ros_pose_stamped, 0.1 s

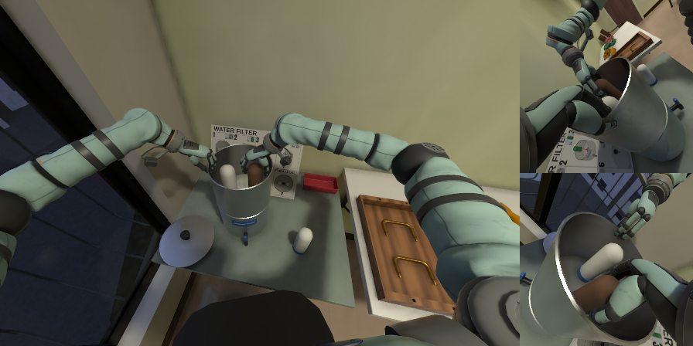R 509 -65 298, 0 -1 -100, 34 94 -1, 58, tips 13 4 105, 18 74 105, 3 74 106. L 511 86 328, 0 -14 -99, -1 99 -14, 0, tips 13 -35 104, 18 -44 105, 3 -44 105. Base. Camera 104 -13 727, 67 -11 -73, -16 -99 1
right_pose: {position: {x: 0.5088, y: -0.0651, z: 0.2976}, orientation: {x: -0.174, y: -0.985, z: 0.006, w: 0.001}}
right_gripper: {position: 0.0575}
right_thumb: {thumb_x: 0.0127, thumb_y: 0.0038, thumb_z: 0.1048}
right_index: {index_x: 0.0178, index_y: 0.0739, index_z: 0.1054}
right_middle: {middle_x: 0.0033, middle_y: 0.0740, middle_z: 0.1058}
left_pose: {position: {x: 0.5110, y: 0.0862, z: 0.3281}, orientation: {x: -0.004, y: 0.998, z: -0.069, w: 0.000}}
left_gripper: {position: 0.0000}
left_thumb: {thumb_x: 0.0132, thumb_y: -0.0350, thumb_z: 0.1038}
left_index: {index_x: 0.0176, index_y: -0.0440, index_z: 0.1047}
left_middle: {middle_x: 0.0031, middle_y: -0.0436, middle_z: 0.1054}
base: {forward: 0.0000, left: 0.0000, turn_left: 0.000}

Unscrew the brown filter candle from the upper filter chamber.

right_pose: {position: {x: 0.5082, y: -0.0636, z: 0.2983}, orientation: {x: -0.391, y: -0.920, z: 0.002, w: 0.000}}
right_gripper: {position: 0.0571}
right_thumb: {thumb_x: 0.0125, thumb_y: 0.0038, thumb_z: 0.1047}
right_index: {index_x: 0.0178, index_y: 0.0737, index_z: 0.1054}
right_middle: {middle_x: 0.0033, middle_y: 0.0738, middle_z: 0.1058}
left_pose: {position: {x: 0.5111, y: 0.0862, z: 0.3285}, orientation: {x: -0.004, y: 0.998, z: -0.069, w: 0.000}}
left_thumb: {thumb_x: 0.0187, thumb_y: -0.0732, thumb_z: 0.0772}
left_index: {index_x: 0.0157, index_y: -0.0172, index_z: 0.0868}
left_middle: {middle_x: 0.0050, middle_y: -0.0259, middle_z: 0.0936}
base: {forward: 0.0001, left: 0.0000, turn_left: 0.000}
